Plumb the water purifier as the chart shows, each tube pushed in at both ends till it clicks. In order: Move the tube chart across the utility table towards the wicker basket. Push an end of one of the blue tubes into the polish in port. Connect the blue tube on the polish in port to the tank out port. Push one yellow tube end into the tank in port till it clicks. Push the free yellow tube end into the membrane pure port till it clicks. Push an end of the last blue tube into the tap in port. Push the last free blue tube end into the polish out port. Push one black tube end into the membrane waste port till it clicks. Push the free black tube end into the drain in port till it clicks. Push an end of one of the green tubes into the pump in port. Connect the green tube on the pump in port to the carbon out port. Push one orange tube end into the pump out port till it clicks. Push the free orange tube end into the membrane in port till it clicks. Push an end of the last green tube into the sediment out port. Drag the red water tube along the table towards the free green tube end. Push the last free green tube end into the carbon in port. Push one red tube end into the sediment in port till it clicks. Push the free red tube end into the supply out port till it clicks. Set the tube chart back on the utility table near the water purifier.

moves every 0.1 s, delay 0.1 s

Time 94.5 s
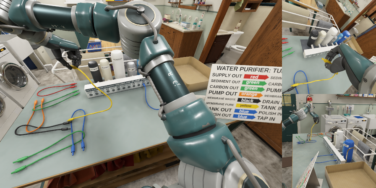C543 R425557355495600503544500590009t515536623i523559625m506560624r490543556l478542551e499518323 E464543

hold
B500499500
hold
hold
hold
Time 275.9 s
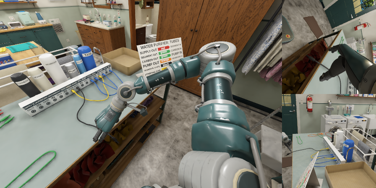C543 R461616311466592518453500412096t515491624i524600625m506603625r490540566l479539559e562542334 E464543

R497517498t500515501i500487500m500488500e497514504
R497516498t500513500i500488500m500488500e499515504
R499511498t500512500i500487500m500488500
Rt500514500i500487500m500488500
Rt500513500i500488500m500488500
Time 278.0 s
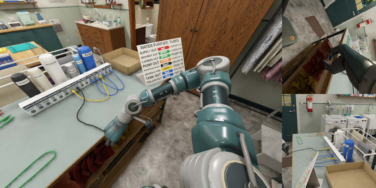C543 R468632308470594517450500414011t515536622i523561624m506562624r490540565l479539558e566553334 E464543

R498506500i501503501r500500501l500500501
Rr500500502
Rm500501500
Rt500502500i500498500m500498500
Rt500506500i500495500m500494500
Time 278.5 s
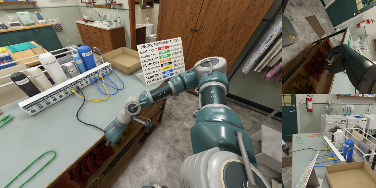C543 R467633308470594517450500414017t515531624i524563625m506563626r490540566l479539559e565554335 E464543

hold
Rt500505500i500495500m500494500
Rt500501500i500498500m500499500
Rt500508498i499497499m500496498r500500499
Rt501516494i498494497m500493496r500500497l500500498
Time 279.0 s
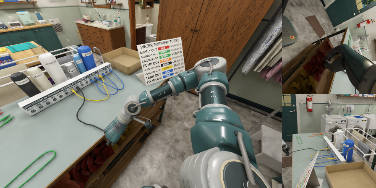C543 R467633308470594517450500414011t515533625i524559626m506560626r490540566l479539559e565554335 E464543

Rt502522491i498491496m499490495l501500497
Rt502520492r500500497
Ri499490497r500500497l501501497
Rr500500497
Rr500500497l500500498
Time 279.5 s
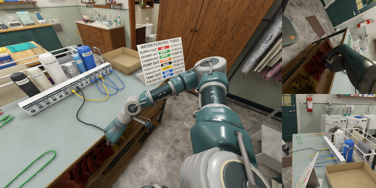C543 R467633308470594517450500414008t515536624i524559625m506559625r490540561l479540555e565554335 E464543

Rr500501497l500500498
Rt501517494i498492497m500491496r500500498
Rt501507498i499497499m500496499r499500500l500501500
Rt500499500i500501500m500501500r500500502l500500501
Rt500499500
Rt500499500i500502500m500502500
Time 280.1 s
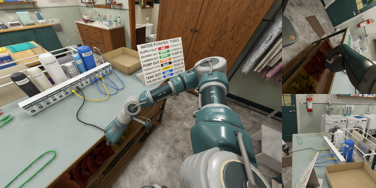C543 R467633308470594517450500414011t515534624i524560625m506560626r490540560l478540554e565554335 E464543

Rt500498500i500502500m500502500
Rt500497500i500503500m500503500
Rl501500501
Ri500501500r500500502l501499502
Rl501499503
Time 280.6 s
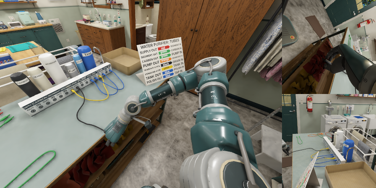C543 R467633308470594517450500414018t515531624i524564625m506564626r490540562l479539556e565554335 E464543

Rr500499503
R499499499r500500502l500500502
R498499500r500500502l500500502
Rr500500502
Rl500500502
R499499498t500502500i500498500m500497500l500500501
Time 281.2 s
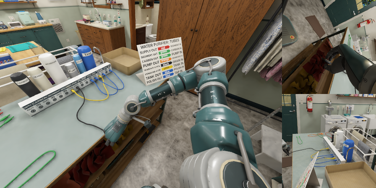C543 R467633309470594517450500414018t515530624i524564625m506564626r491540566l479539559e565554335 E464543

Rt500505500i500495500m500494500
Ri500495500
Rt500505500i500494500m500494499
Rt500502499i500498499m500498498
Rt501511496i499496498m500495497r499501499l500500499
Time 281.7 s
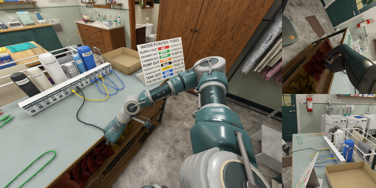C543 R467633309470594517450500414011t515533625i524559626m506558626r491540566l479539560e565554335 E464543

Rt502519493i498493497m500492496r500500497l500500497
Rt502521492i498491497m500491496r500500497l501500497
Rr500500497
Rt502519493r500500497l501501497
Rm499490496r500500497
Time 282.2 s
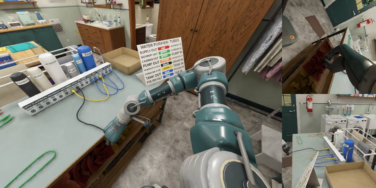C543 R467633309470594517450500414009t515535624i524559625m507558625r490540561l479540555e565554335 E464543

Rr500500497l500500498
Rr500501497l500500498
R500499499
R501490500500498499500
R502477502500495499500r499501498l500501499
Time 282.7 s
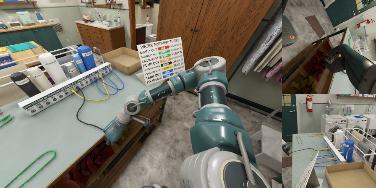C543 R467630309470594516451500413008t515535624i524559625m507558625r491541558l479540553e565553335 E464543

R504472506500487497500
R506473509498478495500
R506476512498472494500r500502499l500501499
R506479513498471493500
R507483514499471493500
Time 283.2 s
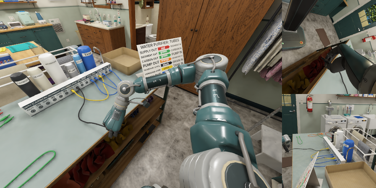C543 R470619314474596504486500401008t515535624i524559625m507558625r490543556l478542551e561551336 E464543

R507485514500471493500e471491508
R508487514501471493500e470490507
R508488515502471493500e470490506
R508490515503472493500e473490504
R508490516503472493500
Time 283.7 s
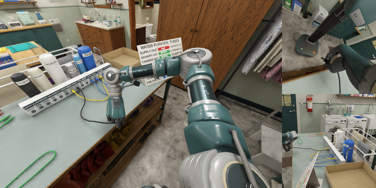C543 R475613322486599495537500407008t516535624i524559625m507558625r490543556l478542551e547547339 E464543

R509491515504471493500
R509491516505471494500
R509492516505472495500
R510492517505472495500e485486498
R511492518506472495500e487479496
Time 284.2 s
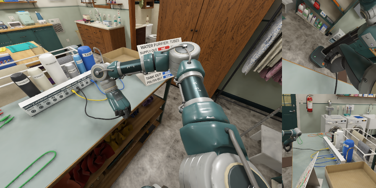C543 R481608332499600499581500442008t516535624i524559625m507557625r490543556l478542551e537541339 E464543

R511491518507472496500e492478495
R511492517506477497500e497480495
R510493515504484498500e501486496
R507495510502491499500e503494498
Rt499519493m499492496e502498499
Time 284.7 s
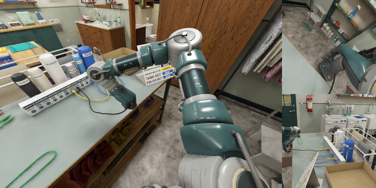C543 R486605340502600506595500468008t517535624i524559625m507557625r490543556l478542551e536533337 E464543

hold
hold
hold
B501496505
B504489516
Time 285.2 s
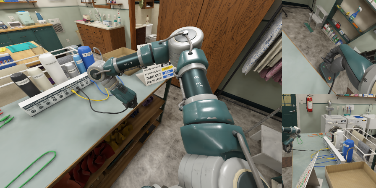C543 R486604340502600506595500469008t516535624i524559625m507557625r490543556l478542551e536532337 E464543

B508481531
B512473544
B516466555
B518459565
B520455572
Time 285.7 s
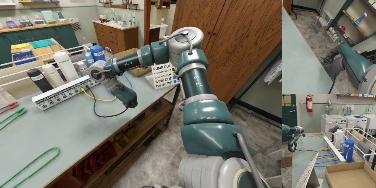C543 R486605341502600506595500469008t516535624i524559625m507557625r490543556l478542551e538533334 E464543

B522453576
B523453578
B523453577
B521455574
B520458568
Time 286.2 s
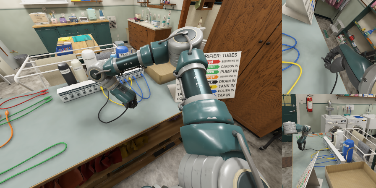C543 R485605340502600506595500469008t516535624i524559625m507558625r490543556l478542551e537532334 E464543

R500499498 B517464561
B514470550
B510477538
B506485524
B502493511
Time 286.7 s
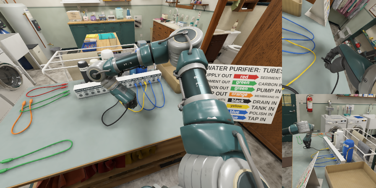C543 R485605340502600506595500469008t515535624i523559625m507558625r490543556l478542551e536532336 E464543

hold
hold
hold
hold
hold
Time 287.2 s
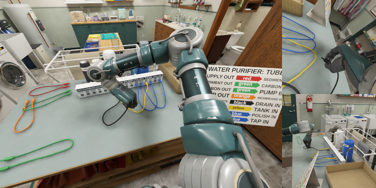C543 R486605340502600506595500469008t515535624i523559625m507558625r490543556l478542551e536532337 E464543

hold
hold
R511501508501497503500
R524503519502494506500
R535505528502490507500
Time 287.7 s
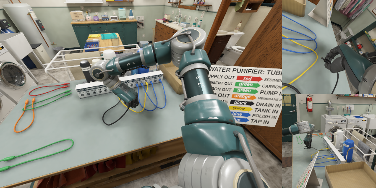C543 R492606346496600507596506474008t515535624i523559625m507558625r490543556l478542551e543533337 E464543

R538506532502486504500t499519493
R538506534502484500500e535508494
R538506534501484497500e529505493
R538506534501483496500e526506493
R539506535501483496500e527508492
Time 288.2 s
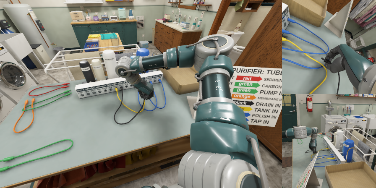C543 R510609363495600507600505500008t514535624i523559625m507558625r490543556l478542551e561537333 E464543

R539505535501483497500e529508490
R539506535501484499500
R539506535501485500500
R539506534501487500500e529520488
R533504529501491500500e522521491
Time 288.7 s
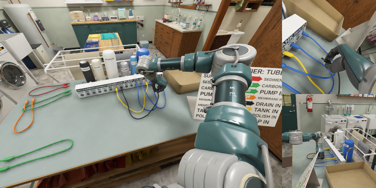C543 R530612381494600506596504527008t514535624i523559625m507558625r490543556l478542551e576544327 E464543

R526503522501494500500e516517493
R514501513
hold
hold
R499499498501500499500t501519493
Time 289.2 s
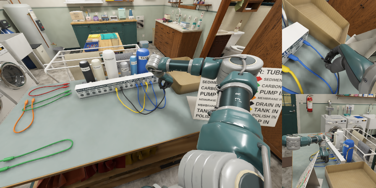C543 R537613388494600506595504532008t514535624i523559625m507558625r490543556l478542551e580548326 E464543

hold
hold
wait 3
R500498498
hold
hold
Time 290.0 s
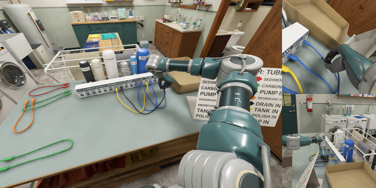C543 R537613388495600506595503532008t514535624i523559625m507558625r490543556l478542551e580548326 E464543

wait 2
R496505512t502519493
R491512525
R488515533499500500500
R489514533
R491510529e474510514
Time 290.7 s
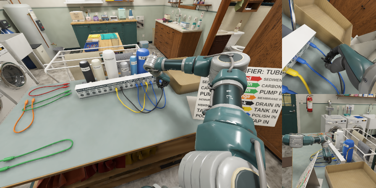C543 R533618398495600505595503532008t515535624i523559625m507558625r490543556l478542551e569548332 E464543

R493506522
R496503511
R498500503501499500500
hold
hold
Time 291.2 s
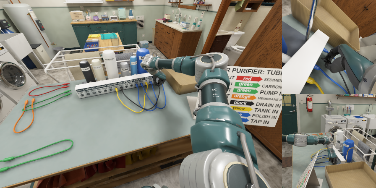C543 R531621407494600505595504532008t515535624i523559625m507558625r490543556l478542551e564550334 E464543

hold
hold
R498499503
R497499507
R496499508
R497499507
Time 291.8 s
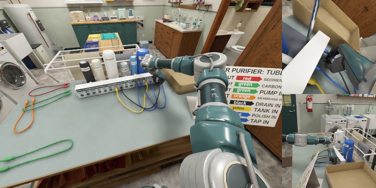C543 R530621409494600505595504532008t515535624i523559625m507558625r490543556l478542551e561551336 E464543

R498499506
R499499504
R499499502
hold
R499498499
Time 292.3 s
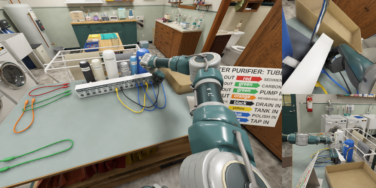C543 R529622412494600505595504532008t515535624i523559625m507558625r490543556l478542551e559551336 E464543

hold
Rt503522491i499489495m499489495
R499498499501501500500t504531486i498485494m498485493
Rt504532485i497484493m498485492
R499498501500502500500t504532485
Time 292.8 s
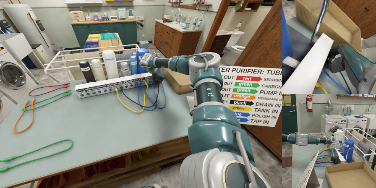C543 R529621412495600506595503532008t515535624i524558625m504557625r490543556l478542551e558551336 E464543

R498498502500503500500m501486493
R497498504501505500500
R497498505501505501500
R497498505501503501500
Rm499485493
